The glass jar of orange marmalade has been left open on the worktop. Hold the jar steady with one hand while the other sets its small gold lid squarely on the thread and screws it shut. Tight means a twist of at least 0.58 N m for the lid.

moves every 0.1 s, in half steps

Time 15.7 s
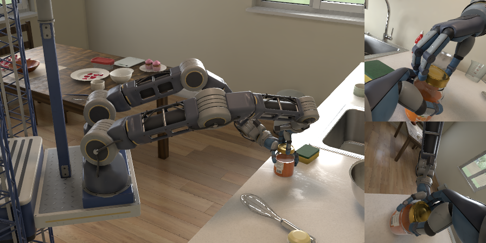C526 R591693591499600500490499599052t513507605i517571605m503573605r489568603e520634542 L592705589500534406400500499062t513497604i518423606m504422605r490421602e508635625

Re507522482
Re507524482
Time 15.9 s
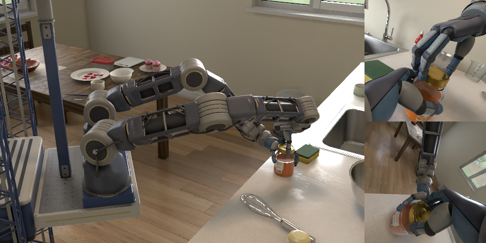C526 R591692591499600500489499599052t513507605i517571605m503573605r489568603e520636539 L592705589500534406400500499062t513497604i518423606m504422605r490421602e508635625

Re506524484
Re506524486
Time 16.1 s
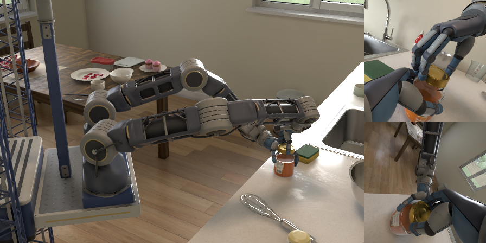C526 R591692591499600501490499599052t513507605i517571605m503573605r489568603e521638537 L592705589500534406400500499062t513497604i518423606m504422605r490421602e508635625

R498498500500508500500e501514480
R498498500500530500500e489486466
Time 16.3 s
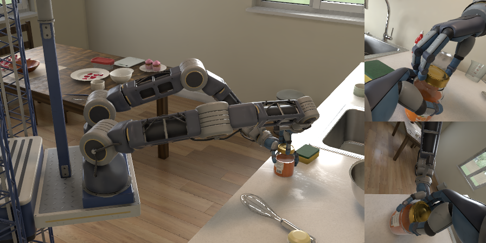C526 R591693591499600501495499600052t513507605i517571605m503573605r489568603e521640535 L592705589500534406400500500062t513497604i518423606m504422605r490421602e508635625

R498498502498554500500
R498498504498580500500
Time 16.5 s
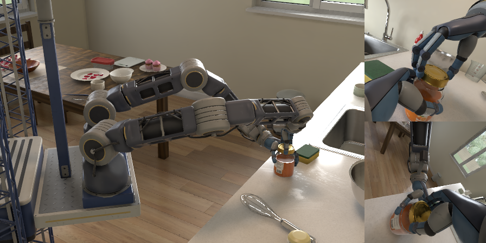C526 R591693591499600500519500598052t513507605i517571605m503573605r489568603e518635530 L592705589500534406400500500062t513497604i518423606m504422605r490421602e508636625

R498498504500596500500
R498500504500600500500
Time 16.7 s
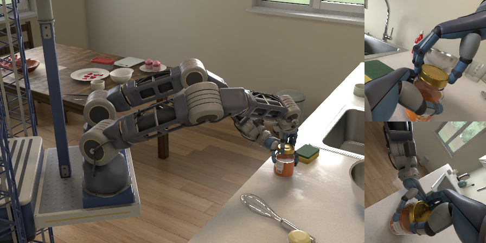C526 R591693591499600500554500584052t512507605i517571605m503573605r489569603e513624529 L591705589500534406400500500062t513497604i518423606m504422605r490421602e508636625

R500500504500598500500
R500500502500588500500
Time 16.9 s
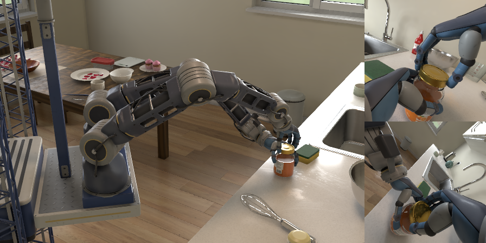C526 R591693592499600500580500560052t512507604i517571605m503573605r489569603e508613538 L591705589500534406400500500062t513497604i518423606m504422605r490421602e508636625

R500500500498578500500 L500496502
R502500500498574500500e468464625
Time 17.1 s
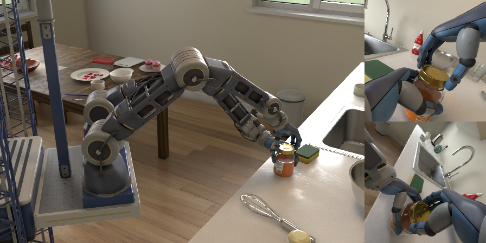C526 R591693592500600500594500535052t512507605i517571605m503573605r489569603e503606551 L591705589500534406400500500062t513497604i518423606m504422605r490421602e508636625

R502500500498572500500 Lt502460492i500517500m499513498r500508501
R500500498498572502500
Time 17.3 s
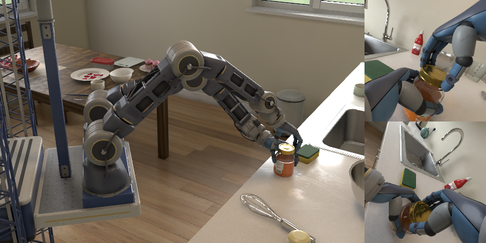C526 R592693592500600501600500509052t512507605i517571605m503573605r489569603e500603564 L592705589500534406400500500062t513497604i518423606m503422605r489421602e508636625

R500500498498582502500e478516625 L498498502
R500500498498596502500
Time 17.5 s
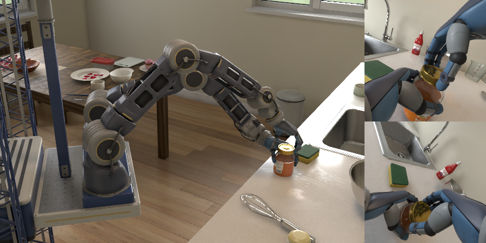C526 R592693591499600501597501477052t512507605i517571605m503573605r489569603e497604577 L591705589500534406400500500062t513497604i518423606m503422605r489421602e508635625

R500500498498602500500
R500500498498602500500
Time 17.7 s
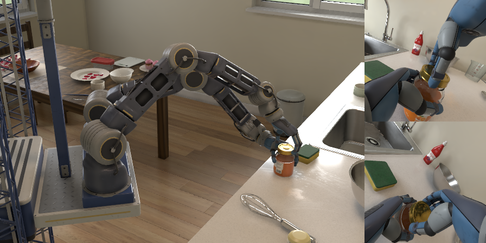C526 R592693591500600501582501442052t512507605i517571605m503573605r489569603e496610589 L591705589500534406400500500062t513497604i518423606m503422605r489421602e508635625

R500500498498602500500
R500500498498602500500t502535491i499481497m500488498r501494499e553588519
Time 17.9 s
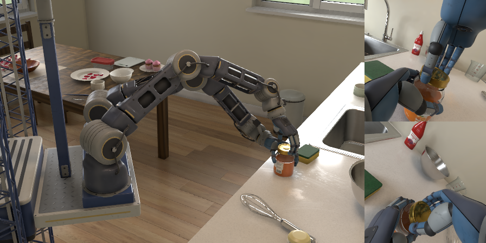C526 R593693591500600500554500416052t512507605i517571605m503573605r489569603e499618596 L591705589500534406400500500062t513497604i518423606m503422605r489421602e508635625

R498500496498590500500t500517498i500491499m500495499r501497500
R496498494500572500500t500499500i500501500m500501500r500501500
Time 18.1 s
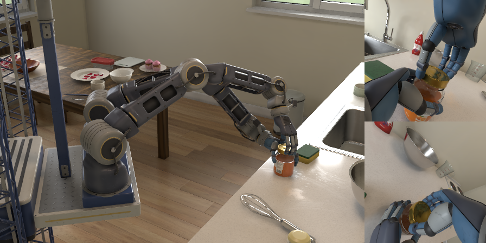C526 R593693591500600500531500405053t512506604i517571605m503573605r490569603e505627596 L592705589500534406400500500062t513497604i518423606m503422605r489421602e508635625

R494498498500544502500t500498500i500503500m500503500r500503500
R494498498500518502500t500497500i499505500m500505500r500505500
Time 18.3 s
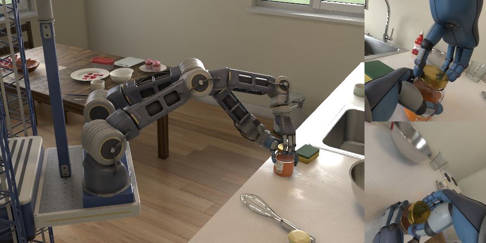C526 R593693591500600500513500401057t513504604i518573605m503574605r490570603e509634595 L592705590501534406400500499062t513497604i518423606m503422605r489421602e508635625

Rt500489499i499509500m500511500r500511500
Ri500509500m500506500
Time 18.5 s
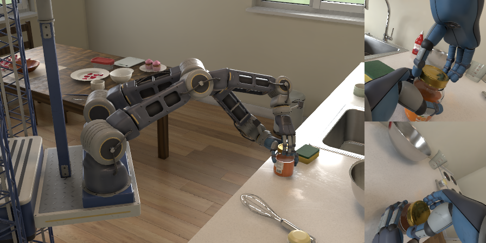C526 R592693591500600500511500401070t512498604i517579605m503581605r490577603e509635594 L592705590501534406400500499062t513497604i518423606m503422605r489421602e508635625

Rt500495500i501503500m500501500
R498498500500484500500t500501500
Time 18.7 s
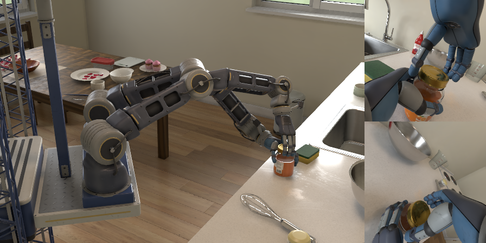C526 R592693591499600500512500401074t512494604i518581605m503581605r490580603e509635594 L592705590501534406400500499062t513497604i518423606m503422605r489421602e508635625

R498498500500460500500t500503501
R496496502500436500500t500503500
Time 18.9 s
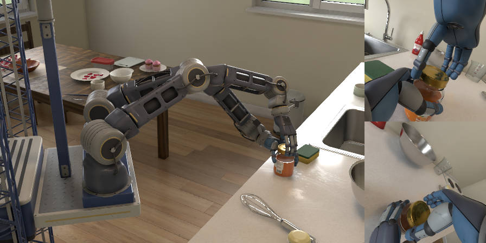C526 R593693591499600500531500405071t512496604i518580605m503580605r490581603e506629595 L592705589501534406400500499062t513497604i518423606m503422605r489421602e508635625

R496496502502416500500t500502500e454412485
R496496502502406500500t500501500
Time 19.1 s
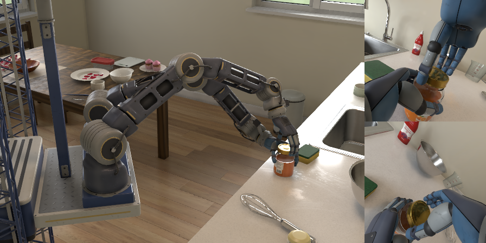C526 R592693591499600500553501415070t513498604i518580605m503580605r490581603e501620594 L592705589500534406400500500062t513497604i518423606m503422605r489421602e508635625

R494498500500402498500
R494498500500402498500
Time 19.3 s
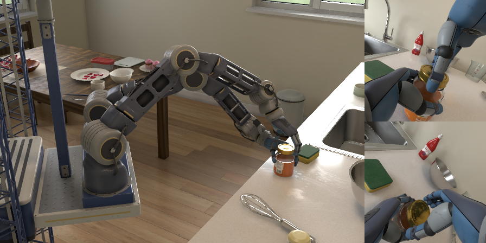C526 R592693591499600500586501448070t513498604i518580605m503580605r490581603e497611589 L592705589500534406400500500062t513497604i518423606m503422605r489421602e508635625

R496498500502404500500
R498498498502410500500
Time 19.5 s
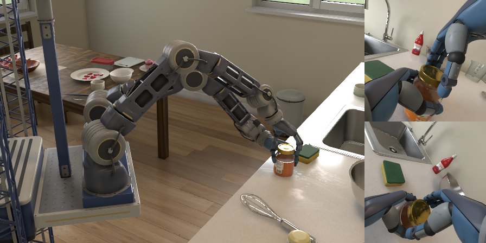C526 R591693591499600500598501482070t513498604i518580605m503580605r490581603e497605580 L592705589501534406400500499062t513497604i518423606m503422605r489421602e508635625

R498496498502420500500
R498496498502426500500t500505500i500496500m500495500r500497499
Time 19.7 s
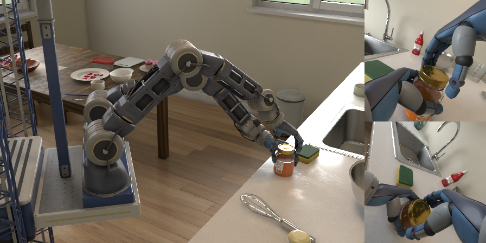C526 R591693591499600500600501504070t513498604i518580605m503580605r490581603e499603568 L592705590501534406400500499062t513497604i518423606m503422605r489421602e508635625

R498496498502428500500t500506500
R500498498502430500500i500496500m500495500r500496500
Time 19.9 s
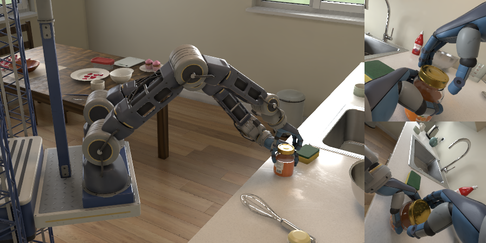C526 R591693591499600500595501531063t513502604i518577605m503577605r490578602e502605554 L592705590501534406400500499062t513497604i518423606m503422605r489421602e508635625

R500496496502432500500t500505500i500496500m501500500r500494500
R500496496502438500500t500505500i500496500m500501500e535568391
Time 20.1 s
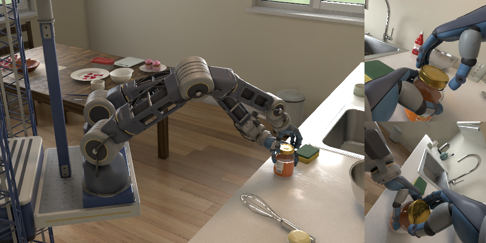C526 R591692591499600500580501559058t513505604i518576605m503576605r490574602e506610541 L592705589501534406400500499062t513497604i518423606m503422605r489421602e508635625

R500496496502450500500t500505500i500501500m500501500r500495500
R498496498502472500500t500501500i500499500
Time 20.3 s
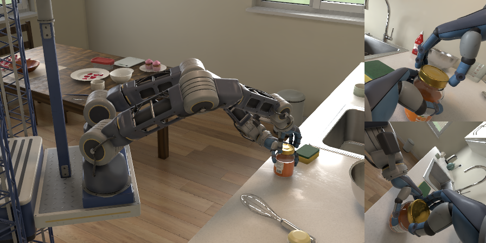C526 R592692590499600500570500572058t513506604i518577605m503577605r490571602e509617532 L592705589501534406400500499062t513497604i518423606m503422605r489421602e508635625

R498496500500490500500t500515499i500490500m500495500 Lt501460492m501513499r501507500
R498498502500498500500t501529495i499481499m500490499
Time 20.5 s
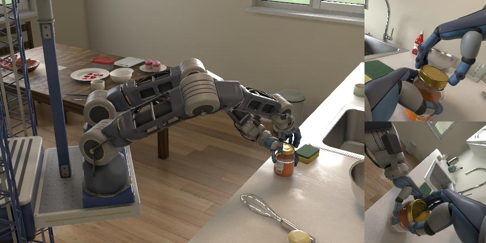C526 R592692590499600500568500573055t513508604i518576605m503576605r490571602e510618530 L592705589501534406400500499062t513497604i518423606m503422605r490421602e508635625

Rt502538490i499476497m500488498
R498500500
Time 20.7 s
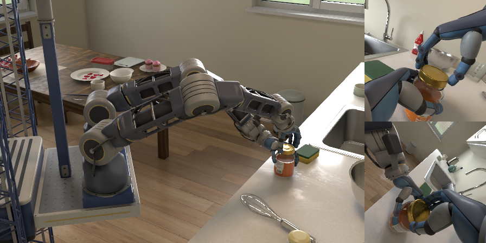C526 R591692590499600500568500573053t514509604i518575605m503575605r490571602e510618530 L592705589501534406400500499062t513497604i518423606m504422605r490421602e508635625

R498502500500506500500t502538489i499474497m501486498r500498500
R498502500500524500500
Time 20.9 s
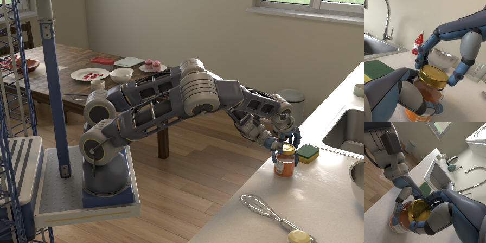C526 R591693590499600500570500572053t514509605i518575605m503575605r490570602e510618531 L592705589500534406400500499062t513497604i518423606m504422605r490421602e508635625

R498502500500546500500
R498504500500560500500r500495499
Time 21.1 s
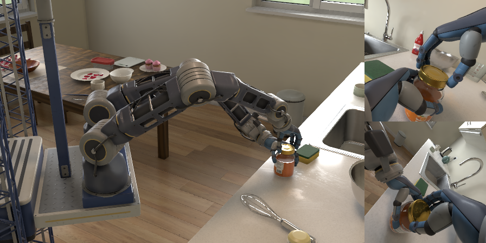C526 R591693591499600501583500555053t513509605i518574605m503575605r490569602e507613537 L592705589500534406400500500062t513496604i518422606m504422605r490421602e508636625

R498504500498568500500
R498504498498572500500
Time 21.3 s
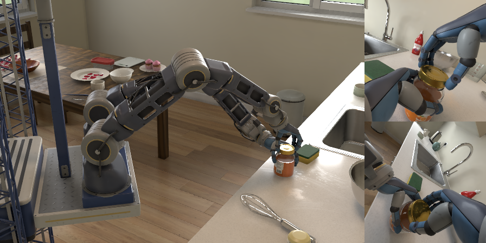C526 R591693591499600500592501538053t513509605i518574605m503574605r489568602e504606549 L592705589500534406400500500062t513497604i518423606m504422605r490421602e508636625

R498502498500572500500
R498502498500572500500
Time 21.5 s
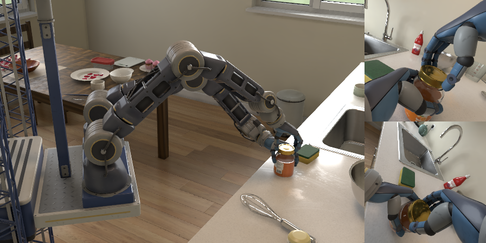C526 R591693591499600501600501506053t513508605i518574605m503574605r489568602e500603563 L592705589500534406400500500062t513497604i518423606m504422605r490421602e508636625

R498502498498578500500
R498502498498590500500e485532612
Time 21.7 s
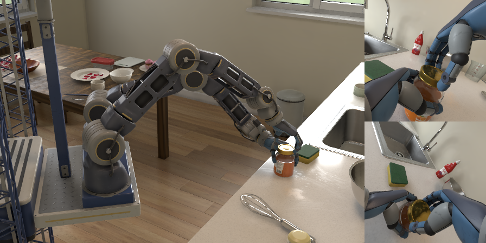C526 R591693591499600501599501484053t513508605i518574605m503574605r489568602e497604576 L592705589500534406400500500062t513497604i518423606m504422605r490421602e508636625

R498502498498592500500
R498500496498588500500
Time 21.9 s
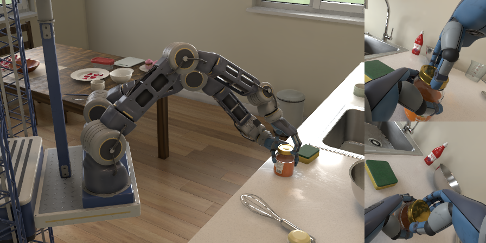C526 R592693591500600501588501452053t512508605i518574605m503574605r489568602e496608586 L592705589500534406400500500062t513497604i518423606m504422605r490421602e508636625

R498502496498578500500
R498502498498570500500t507540488i498476497r501495500
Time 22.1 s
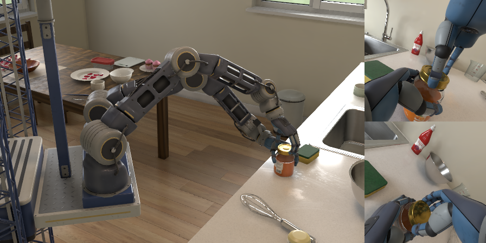C526 R592693591500600501571500429053t506508604i520573605m504575605r489569602e498614592 L591705589500534406400500500062t512497604i519423606m504422605r490420602e508636625

R498502498498560502500
R496502496500548502500t515540489i496478497r500494500
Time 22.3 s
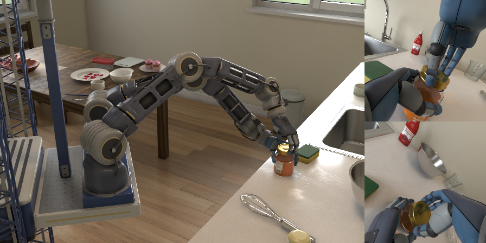C526 R592693591500600500551500414052t501509603i521571606m505575605r490571602e500619595 L591705590499534406400500501062t511497604i519423606m504422605r490420602e508636625

R496502496500534502500t519540489m498486498r500494500
Lt505460492i498517500r499509501
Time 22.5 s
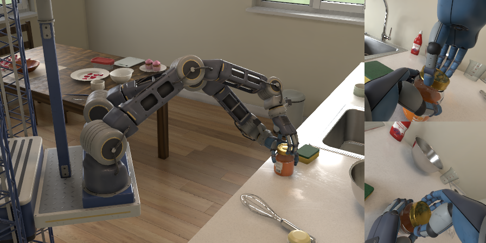C526 R593693591500600500544500410052t501509603i521571606m505575605r489571602e502622595 L591705590498534406400500502062t510497604i519423606m504422605r490420602e508636625

Rt522540488
hold
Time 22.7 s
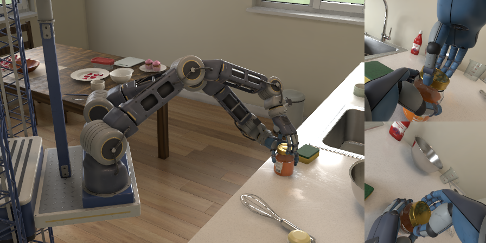C526 R592693591500600500544500410052t503509604i521571606m504575605r489571602e502623596 L591705590498535406400500502062t510497604i519423606m504422605r490420602e508636625

R494502496t523541487 Lt506460492r500508501
R494502496500500502500t512522498i497489499m499493499r500497500
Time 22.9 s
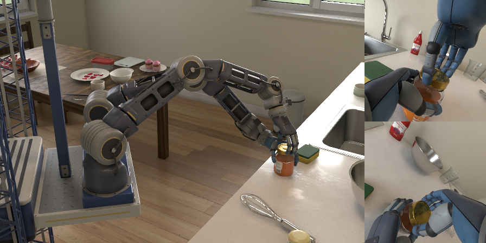C526 R592693591500600500545500411052t505508604i521572606m504575605r489570602e502623596 L591705590498535406400500502062t511497604i519423606m504422605r490420602e508636625

R494502494500488502500t498500500i500499500m501500500r500501500
R494502494500478500500t497498499i500502500m501502500r500503500 Lt503479499i499509501m500507500r500504500
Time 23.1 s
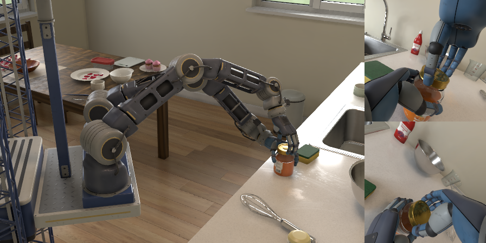C526 R592693591500600500549500413054t505507604i522572606m504575605r489571603e501621595 L591705590498534406400500502062t512497604i519423606m504422605r490420602e508636625

R492502494500472500500t498497499i499504500m501505500r500505500 Lt499500500i501500500m500499500r500499500
R494496496500478502500t501488499i498510500m500510500r500510500 Lt498502500i501498500m500498500r500497500
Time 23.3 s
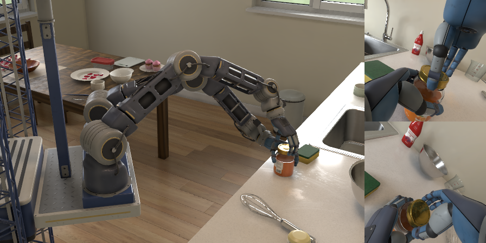C526 R591693591500600500560500420060t503504603i522576606m505579605r489574603e499618594 L592705590500534406400500500065t512499604i519421605m504421605r490420602e508636625

R496488498t506482498i497514499m499512500r500514500 Lt498503500i501497500m500496500r500496500
R498478500502498500500t508487500i497507500m499508500r500510500 Lt499511499i500494500m500490500r500493500
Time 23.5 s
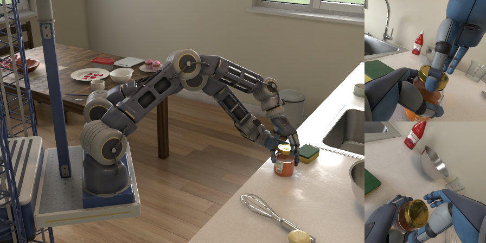C526 R591692591499600500562500421080t507492603i520586605m504587606r489584603e499616594 L592705590500534406400500500070t511501604i519418605m504418606r490417602e508636625

R498464500t506497501i498502500m499501500 Lt500513498i499493499r500494500
R498450498t504503502r500501499 L498496502t501509499i499493498r500494500
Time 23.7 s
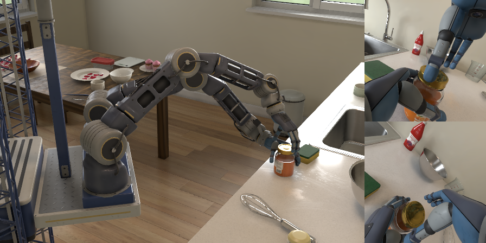C526 R592689591500600501562501422080t510489603i519586605m504588606r489586603e498615593 L592705590500534406400500499081t511508603i519414605m504412606r490413602e508635625

R498438500 L498494510t501503500i499494498r500497500
R498434500i499500500 L499488526i499497499
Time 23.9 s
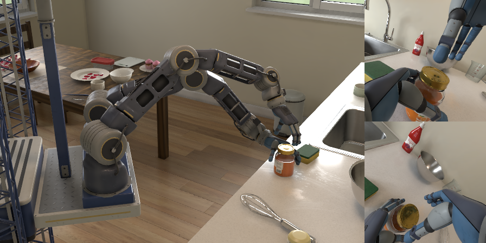C526 R592680591500600501562501422080t512492604i518586605m503586606r489586602e497612592 L592705591500534406400500500081t512511603i518409603m504410605r490410602e508635626

R498432500 L497482544i500501501
R498440498 L498478558m499500500
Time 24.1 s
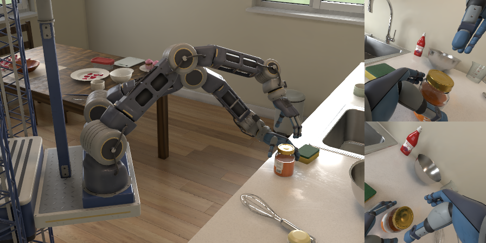C526 R592673591500600501562501422080t512493604i518586605m503586606r489586602e496610590 L592703597501534406400500499081t512511603i518410604m504410605r490410602e507635628

R498452498 L498474564
R498466498 L498476560
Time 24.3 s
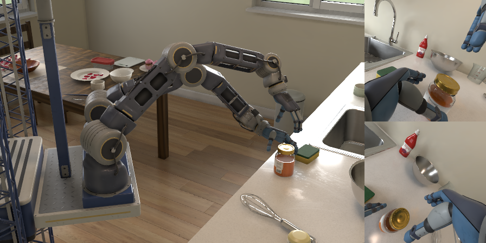C526 R592670590500600501562501422080t512493604i518586605m503586606r489586602e495609589 L592701602501534406400500499081t512511603i518412605m503410605r490410602e506634631

R498476500 L497480546
R498486500 L497486528
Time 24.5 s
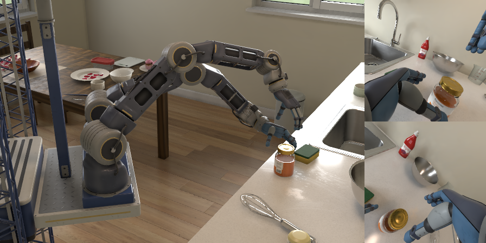C526 R592667591499600501562501422080t512493604i518586605m503586606r489586602e495609589 L592698608500534406400500499081t512511603i518412605m503410605r490410602e506633634

L496492510
L498498502
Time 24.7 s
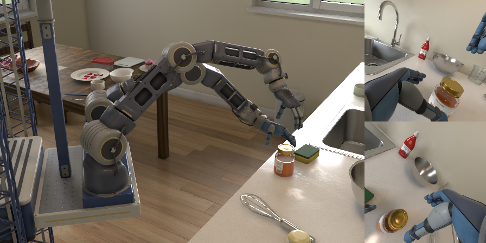C526 R592667591500600501562501422080t512493604i518586605m503586606r489586602e495609589 L591698609500534406400500500081t512511603i518412605m503410605r490410602e505633635

hold
R496498498 L498498500
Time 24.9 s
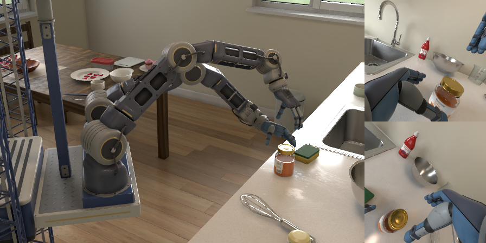C526 R592667591499600501562501422080t512493604i518586605m503586606r489586602e495609589 L591698609500534406400500499081t512511603i518412605m503410605r490410602e505633635

hold
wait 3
L498498496
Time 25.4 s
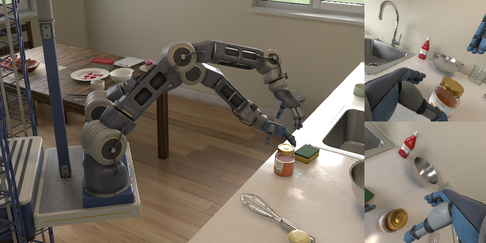C526 R591667591500600501562501422080t512493604i518586605m503586606r489586602e495608589 L591698609500534406400500499081t512511603i518412605m503410605r490410602e505633635

hold
hold
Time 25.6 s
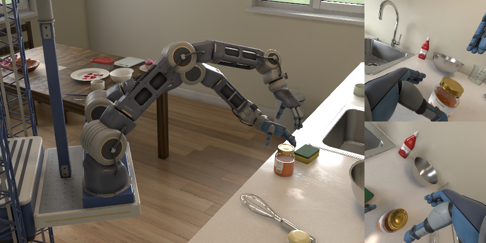C526 R591667591500600501562501422080t512493604i518586605m503586606r489586602e495608589 L591698609500534406400500499081t512511603i518412605m503410605r490410602e505633635

R498498500
hold
